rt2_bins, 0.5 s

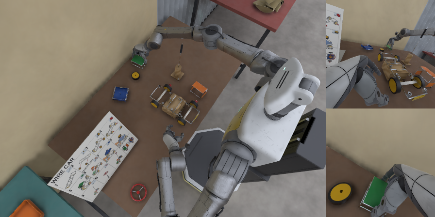R 844 -134 56, -1 17 -99, 100 6 0, 59, tips 10 0 135, 16 103 137, 7 47 70, -11 45 62. L 344 142 93, 0 -77 -64, -100 0 0, 39, tips 12 -13 134, 16 -89 135, 7 -47 80, -11 -43 72. Base. Camera 236 455 1204, 21 -31 -93, -81 -58 1

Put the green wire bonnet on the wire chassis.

0 128 128 143 129 128 128 146 128 128 128 128 127 128 128 129 126 128 129 127 128 128 128 128 128 128 157 128 128 128 128 128 128 128 128 128 128 128 128 128 128 128
